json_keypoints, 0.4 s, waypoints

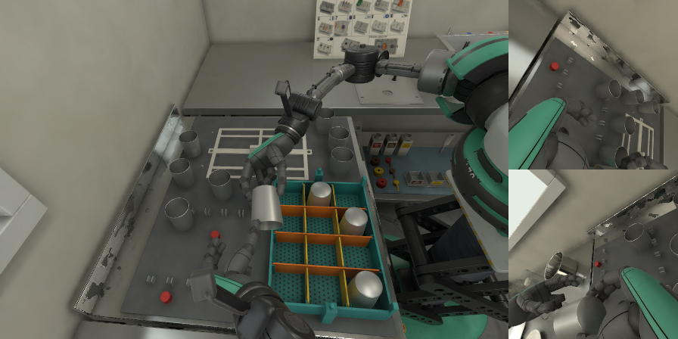R 568 83 199, -12 97 -23, 92 2 -38, 44, tips 15 16 124, 24 75 125, 6 75 125, -10 42 56, -22 41 51. L 615 180 195, -4 -97 -25, -77 -13 63, 78, tips 15 0 125, 24 -93 125, 7 -93 125, -10 -40 65, -22 -40 59. Base. Camera 533 397 624, 11 -66 -74, -99 -9 -7
{"right": {"points": [582.2, -32.6, 225.8, 538.4, 82.6, 210.8, 597.7, 84.2, 186.5], "thumb": [15.0, 16.0, 124.4], "index": [24.2, 75.3, 125.3], "middle": [5.9, 74.9, 125.5], "ring": [-10.1, 41.8, 56.2], "little": [-21.8, 41.4, 51.4]}, "left": {"points": [619.5, 296.2, 224.5, 577.4, 173.6, 225.8, 652.8, 186.5, 164.0], "thumb": [14.7, 0.0, 124.6], "index": [24.2, -93.2, 125.5], "middle": [6.6, -93.5, 125.3], "ring": [-10.2, -40.1, 65.4], "little": [-21.7, -39.5, 58.8]}, "base": [0.0, 0.0, 0.000]}

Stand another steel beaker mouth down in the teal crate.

{"right": {"points": [578.1, -41.9, 254.5, 527.8, 49.5, 190.3, 575.7, 55.3, 179.9], "thumb": [16.8, 38.8, 120.2], "index": [23.0, 63.9, 123.4], "middle": [5.5, 62.8, 122.3], "ring": [-10.0, 43.3, 55.6], "little": [-21.6, 42.0, 50.8]}, "left": {"points": [671.0, 236.0, 247.8, 624.0, 128.9, 191.6, 713.9, 152.9, 157.8], "thumb": [14.8, 0.6, 124.5], "index": [24.2, -93.4, 125.4], "middle": [6.5, -93.7, 125.3], "ring": [-10.2, -40.4, 66.2], "little": [-21.4, -39.5, 58.4]}, "base": [0.1, 0.0, 0.000]}
